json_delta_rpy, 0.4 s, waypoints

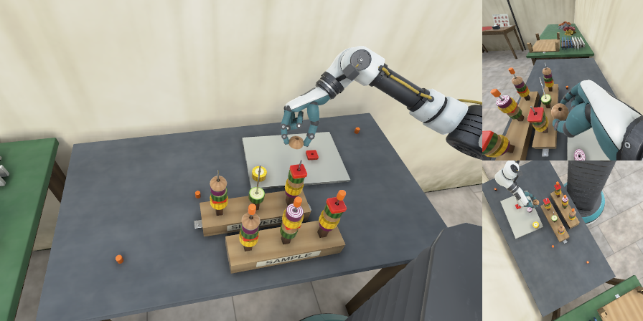R 454 -293 229, -23 56 -79, 93 38 0, 20, tips 15 22 124, 15 70 125, 6 45 64, -10 43 57, -22 41 52. Base. Camera 327 265 791, 29 -58 -76, -87 -48 4

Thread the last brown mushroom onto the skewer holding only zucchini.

{"arm": {"position": {"x": 31.2, "y": 88.5, "z": 34.5}, "rotation": {"roll": -0.2, "pitch": -0.1, "yaw": 0.5}, "grip": 0.05, "thumb": {"thumb_x": 0.7, "thumb_y": 7.0, "thumb_z": -1.1}, "index": {"index_x": 0.7, "index_y": -6.0, "index_z": -1.0}, "middle": {"middle_x": 0.0, "middle_y": -0.4, "middle_z": -0.8}, "ring": {"ring_x": -0.1, "ring_y": 0.0, "ring_z": -0.1}, "little": {"little_x": 1.0, "little_y": -0.9, "little_z": -0.5}}, "base": {"forward": -0.2, "left": -0.4, "turn_left": 0.0}}
